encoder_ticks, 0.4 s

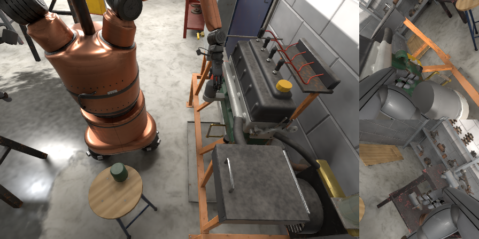R joints -11 20 0 114 113 -25 -118, 510 -125 984, 0 0 -100, 100 0 0, 81, tips 13 -10 103, 18 89 104, 3 90 105, -11 90 102. L joints 117 51 47 105 6 17 -104, 186 559 708, -1 0 -100, -100 5 1, 81, tips 13 8 103, 17 -89 104, 3 -91 103, -10 -90 101. Torso joints 54. Camera 835 194 1303, -59 18 -79, 23 97 5
1917,2274,2053,3346,3337,1759,706,81,13,-10,103,18,89,104,3,90,105,-11,90,102,3384,2625,2585,3248,2114,2236,866,81,13,8,103,17,-89,104,3,-91,103,-10,-90,101,54

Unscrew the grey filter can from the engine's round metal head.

1917,2274,2053,3346,3337,1759,707,81,13,-10,103,18,89,104,3,90,105,-11,90,102,3378,2642,2579,3239,2108,2229,862,68,13,1,104,17,-73,105,3,-74,105,-10,-76,102,54
